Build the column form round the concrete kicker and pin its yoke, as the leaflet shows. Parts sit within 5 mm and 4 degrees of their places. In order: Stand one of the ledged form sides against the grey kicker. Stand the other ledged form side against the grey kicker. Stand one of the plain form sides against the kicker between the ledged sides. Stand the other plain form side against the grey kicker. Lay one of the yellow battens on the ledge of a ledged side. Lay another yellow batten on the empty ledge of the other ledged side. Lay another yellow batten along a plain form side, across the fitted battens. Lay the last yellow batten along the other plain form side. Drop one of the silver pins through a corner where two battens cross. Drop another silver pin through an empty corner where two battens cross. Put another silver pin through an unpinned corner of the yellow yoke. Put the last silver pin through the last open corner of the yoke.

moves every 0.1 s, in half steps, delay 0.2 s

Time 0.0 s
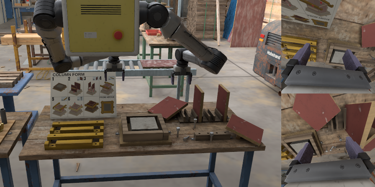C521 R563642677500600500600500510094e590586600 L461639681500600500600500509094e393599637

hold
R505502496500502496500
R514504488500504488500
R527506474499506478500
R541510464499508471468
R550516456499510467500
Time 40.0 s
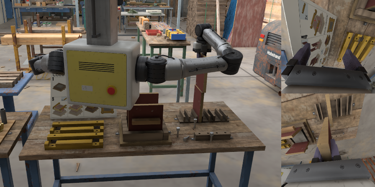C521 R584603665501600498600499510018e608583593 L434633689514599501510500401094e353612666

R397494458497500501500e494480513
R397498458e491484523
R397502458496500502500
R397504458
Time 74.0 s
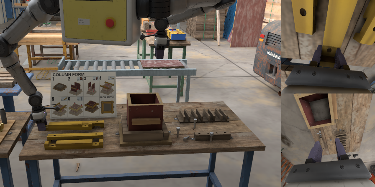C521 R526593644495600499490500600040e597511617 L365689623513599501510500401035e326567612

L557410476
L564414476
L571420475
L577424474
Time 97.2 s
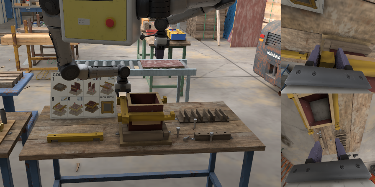C521 R526593644495600499490500600040e597511617 L475666664501600495599500511049e405605625

R517508506500502500500e509516485 L500476500
R538518514501504498500e523528467 L500450500
R562530521501504498500 L502426501
R578538526501504498500 L500408500
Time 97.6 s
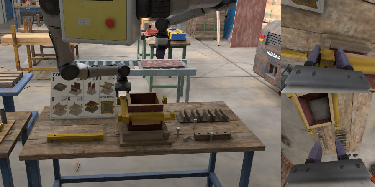C521 R530595645495600500492500600040e599514614 L475661664501600495599499511049e404605626

R587542530499504497500 L500394500e489490522
R587544530499504497500e522526457 L500392500
R589544531502506497500e519534458 L501390503
R590544529502506497500e512522470 L500388500e505482538
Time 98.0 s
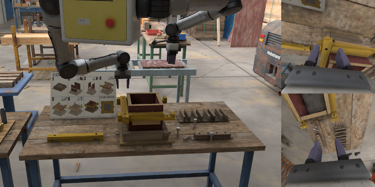C521 R547604651497600500495500600040e604519605 L475639664501600495599499511049e402603629

R587542530501504498500e505512484 L502386501e498468562
R578538529501504498500 L501388503e488448589
R562530521502504497500 L499392502e481426608
R541520513502504497500 L497398501e483416605
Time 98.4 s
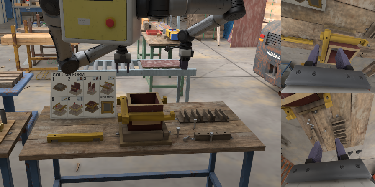C521 R566613658498600500498500600040e606523600 L475615664501600495599499511049e401596642

R519510507 L499420502e492430579
L500446500e498450550
R500500500 L501472498e499474525
hold
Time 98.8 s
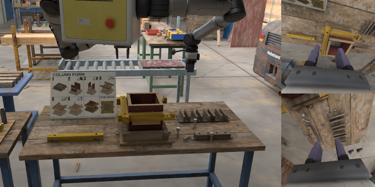C521 R572616659499600501500499600040e606524600 L475597664501600495599500510049e399582659

hold
hold
B500500499
B500500492
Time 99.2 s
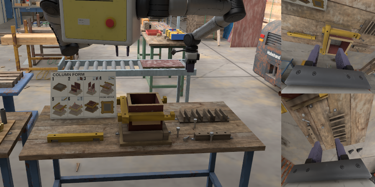C521 R572616659500600501500499600040e606524600 L475596664501600495599500511049e399581660

L500500500 B500500478
B500500461
B500500447
B500500438
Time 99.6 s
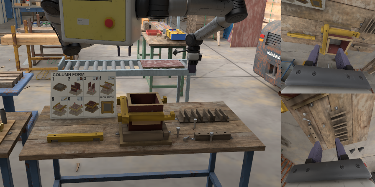C521 R577616652500600501506499600040e607524591 L481596663501600494600500504049e405581664

B500500433
B500500431
B500500433
B500500441
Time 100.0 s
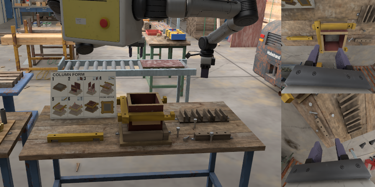C521 R591616627500600501526499597040e609524561 L499596656499600494599500484049e425581673

B500500452
B500500466
B500500481
hold
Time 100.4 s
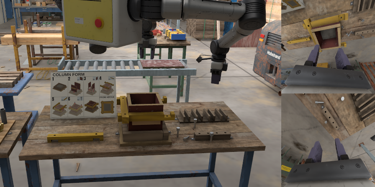C521 R599616606500600501540499592040e606524539 L512596649499600495595500470049e441581677

hold
hold
hold
hold
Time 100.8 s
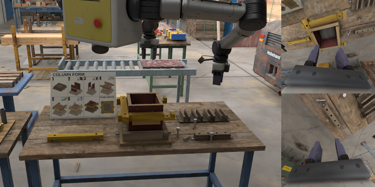C521 R599616605500600501541499591040e606524537 L512596649499600495595500469049e442581677

R500504500 L500504500
R500514500e500514500 L500514500e500514500
R500530500e500532500 L500530500e500532500
R498544499e500544500 L498544499e500542500
R500552500e501548503 L500552500e497546498
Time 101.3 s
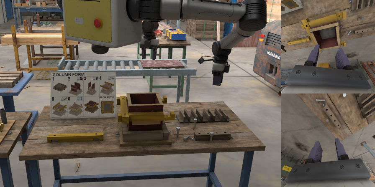C521 R599618605500600501541499591040e606527537 L512598649499600495595500469049e441584677

R500548500e501544503 L500548500e498544499
R500544500e500542500 L500544500e500542500
R500540500e500542500 L500540500e500540500
R500540500e500540500 L500540500e500540500
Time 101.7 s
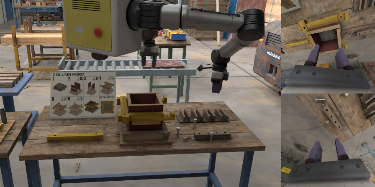C521 R599629605500600501541499591040e605537538 L512609649499600495595500469049e441594677

R500540500e500540500 L500540500e500540500
R500538500e500540500 L500540500e500540500
R500532500e499536497 L500532500e503538502
R500518500e500524496 L500516500e505528503
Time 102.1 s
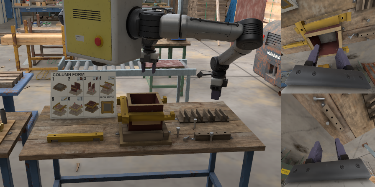C521 R599638605500600501541499591040e605546538 L512618649499600495595500469049e441603677

hold
hold
hold
hold
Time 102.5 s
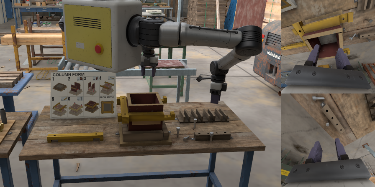C521 R599641605500600501541499591040e606549537 L512621649499600495595500469049e442606677

L496504500
L480508495500506500500e480492514
L458514488500516500500e462482528
L433524480500524500500e442470542
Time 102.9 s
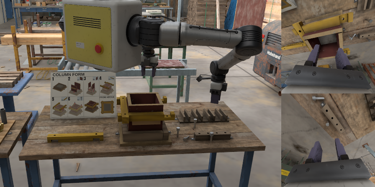C521 R599641605500600501541499591040e606549537 L512622649499600495595499468049e440605678

L414536471500530500500e430460549
L406544466500534500500e431456544
L406548462499534502500e433478525
L411552458499534502500e436504501
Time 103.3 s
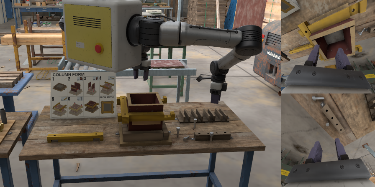C521 R599641605500600501541499591040e606549537 L496628644498600496587500451049e426598687

L416556453499536502500e439518489
L421560452500536500500e446518486
L427566451500534500500
L433570448500536500500
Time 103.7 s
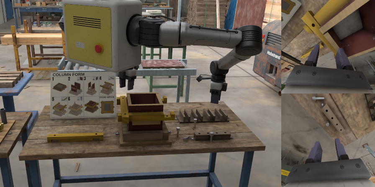C521 R599641605500600501541499591040e606549537 L477639635496600496571500429049e413600686

L439572446500536500500
L443578447500536500500
L450582448500536500500
L456586450499536502500
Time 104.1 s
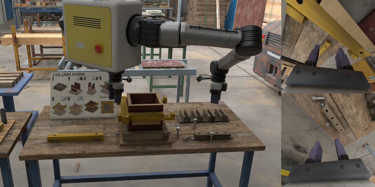C521 R599641605500600501541499591040e606549537 L463655623496600498549500413049e406606680

L463588454499536502500
L469592462500534500500
L476592471500530500500
L486572484500520500500
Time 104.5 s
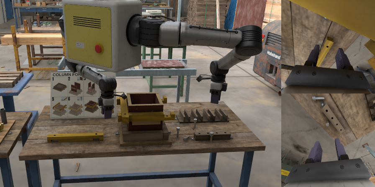C521 R599641605500600501541499591040e606549537 L454674613495600499524500403049e404612674

L495548492500512500500
L498524499500506500500
L498508499
hold
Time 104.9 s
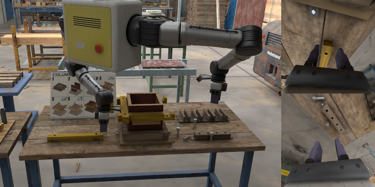C521 R599641605500600501541499591040e606549537 L451688610494600500510500400049e406615670

hold
L502514501
L502530501
L503544499e511510490
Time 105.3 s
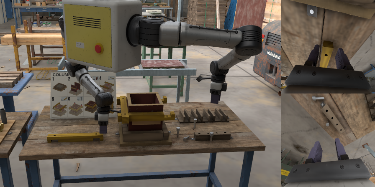C521 R599641605500600501541499591040e606549537 L451689609494600500510500400049e406616670

L503550499e512510488
L502542501e507510488
L500530500e503508490
L500516500
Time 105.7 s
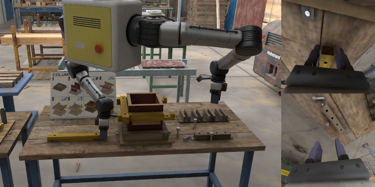C521 R599641605500600501541499591040e606549537 L451699610494600500510500400049e408618667

hold
hold
L499500502500500500460
L499500502500500500460
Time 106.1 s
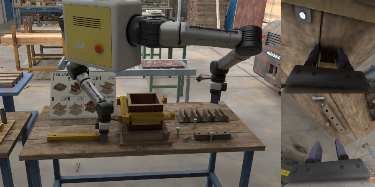C521 R599641605500600501541499591040e606549537 L451702609494600500510500400049e408619666

L500500500500500500460
hold
L500500500500500500460
L500500500500500500465
hold
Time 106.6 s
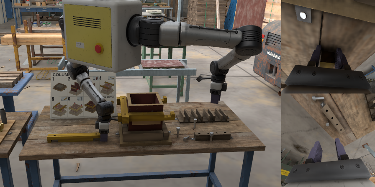C521 R599641605500600501541499591040e606549537 L451702610494600500510500400035e408619666

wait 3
L500478500500506500500
L501452503500512500500
L503422507500522500500
L507402507500530500500e519466542
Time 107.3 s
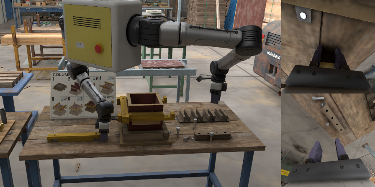C521 R599641605500600501541499591040e606549537 L451698609495600500507500400035e407617668

L514394511499534502500e532462548
L522394518501536503500e537460546
L529398522501536503500e544460543
L538400523499536502500e554456542
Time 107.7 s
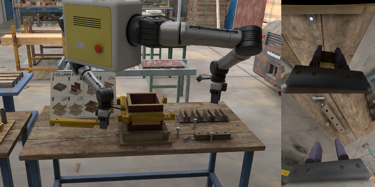C521 R599641605500600501541499591040e606549537 L454677612496600501484500401035e413609678

L550406526500536500500e562452540
L561412528502536501500e571448537
L569420526502534501500e577446531
L577426524500534500500
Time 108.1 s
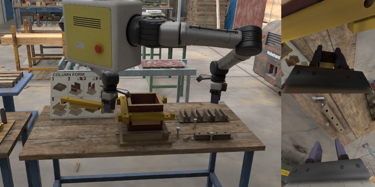C521 R599641605500600501541499591040e606549537 L463656617496600502457500410035e426599687

L585436519500534500500
L592444514502534501500
L600450505502534501500
L602458499500534500500
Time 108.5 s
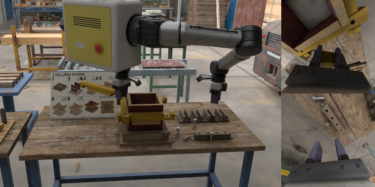C521 R599641605500600501541499591040e606549537 L480641622497600503435500424035e443587691

L604468491500534500500
L604478484502532501500
L605486473502530501500
L605494466500530500500
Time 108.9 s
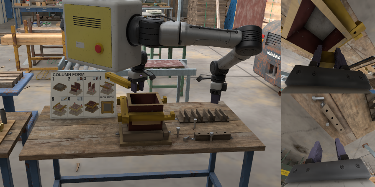C521 R599641605500600501541499591040e606549537 L502633621498600504417500444035e462579686

L600506458500530500500
L595516452503530499500
L587528445503528499500
L576538441503526499500
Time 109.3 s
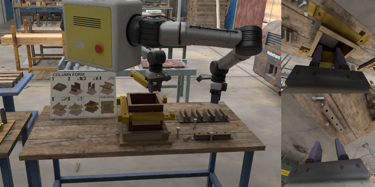C521 R599641605500600501541499591040e606549537 L525632612498600504406499465035e479577674

L555542449503520499500
L535540458501514498500
L520540468501510498500e521510461
L509540473503508499500e516512465
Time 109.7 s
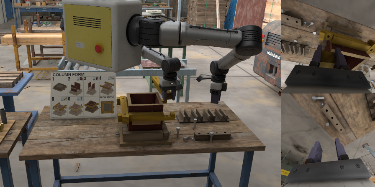C521 R599641605500600501541499591040e606549537 L540640601499600505402500483035e489580660

L502540478503508499500
L494542482502506501500
L486540489
L484532495503502499500
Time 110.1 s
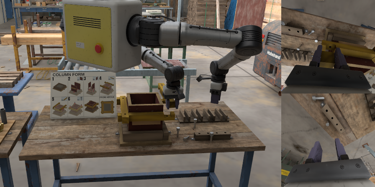C521 R599641605500600501541499591040e606549537 L541649595500600505401500489035e491584653

R500500500 L488518500
hold
hold
hold
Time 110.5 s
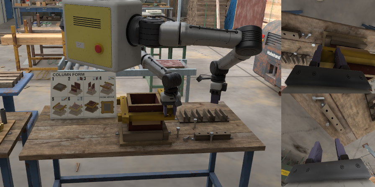C521 R599641605500600501541499591040e606549537 L539655594500600505400500491035e490586653

L497504501503498499500
L497510501
L497520501
L499526502
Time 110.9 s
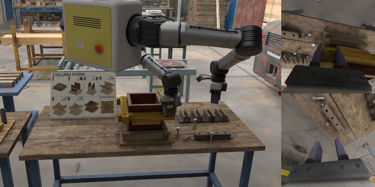C521 R599641605500600501541499591040e606549537 L538656594500600505401501490035e489587653

L500526500503500499500
L500520500
L500518500
L500518500
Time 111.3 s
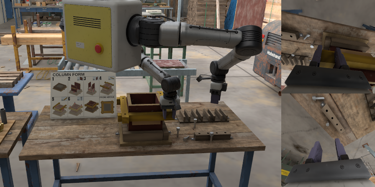C521 R599641605500600501541499591040e606549537 L538661594501600506401501490035e489590651

L500520500
L500518500
L500512500496500500500
hold
